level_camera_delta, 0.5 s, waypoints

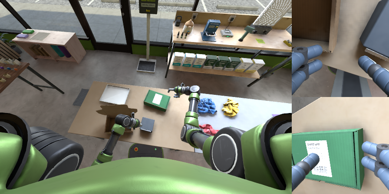R 254 824 508, -28 91 30, 86 38 -34, 59, tips 0 -38 146, 12 38 146, -12 37 147. L -99 846 200, -11 99 6, 99 10 7, 50, tips 0 34 146, 12 -33 147, -12 -33 147. Base. Head 0 60. Camera 1805, 0 87 50, 100 0 0

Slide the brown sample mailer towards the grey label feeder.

done
